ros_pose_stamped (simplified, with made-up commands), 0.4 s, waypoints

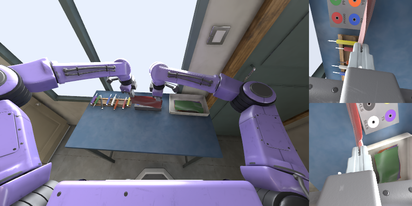R 527 -25 181, 14 -3 -99, 97 -19 14, 2. L 561 140 179, 14 -3 -99, -97 19 -14, 2. Base. Head 0 52. Camera 126 0 652, 62 0 -79, 0 -100 0
right_pose: {position: {x: 0.5275, y: -0.0252, z: 0.1808}, orientation: {x: 0.770, y: 0.634, z: 0.044, w: 0.054}}
right_gripper: {position: 0.0018}
left_pose: {position: {x: 0.5609, y: 0.1403, z: 0.1793}, orientation: {x: -0.633, y: 0.771, z: -0.053, w: 0.044}}
left_gripper: {position: 0.0018}
base: {forward: 0.0000, left: 0.0000, turn_left: 0.000}
head: {pan: 0.000, tilt: 0.908}

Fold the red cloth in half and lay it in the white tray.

right_pose: {position: {x: 0.5274, y: -0.0256, z: 0.1812}, orientation: {x: 0.770, y: 0.634, z: 0.044, w: 0.055}}
right_gripper: {position: 0.0013}
left_pose: {position: {x: 0.5605, y: 0.1407, z: 0.1795}, orientation: {x: -0.632, y: 0.772, z: -0.054, w: 0.045}}
left_gripper: {position: 0.0008}
base: {forward: 0.0000, left: 0.0000, turn_left: -0.206}
head: {pan: -0.003, tilt: 0.910}
